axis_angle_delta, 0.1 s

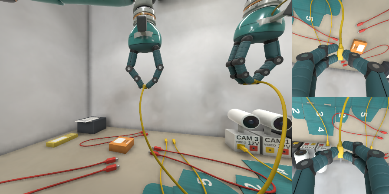R 474 -223 1111, 14 0 -99, 0 100 0, 6, tips 0 -12 145, 12 12 146, -12 11 146. L 473 47 1102, 13 1 -99, 0 100 1, 6, tips 0 12 145, 12 -12 146, -12 -11 146. Base. Head 7 0. Camera 197 12 1063, 99 12 0, 12 -99 0

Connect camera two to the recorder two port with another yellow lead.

right position: -0.2 -0.1 0.1; rotation: 0.57 -0.82 0.04 0.1; gripper: 0.0; thumb: 0.0 1.9 -1.0; index: 0.0 -1.5 -0.7; middle: 0.0 -1.4 -0.6
left position: -0.2 -0.1 0.1; rotation: 0.57 -0.82 0.01 0.1; gripper: 0.0; thumb: 0.0 -1.9 -0.9; index: 0.0 1.7 -0.8; middle: 0.0 1.7 -0.7
base: -2.5 -1.5 -0.4
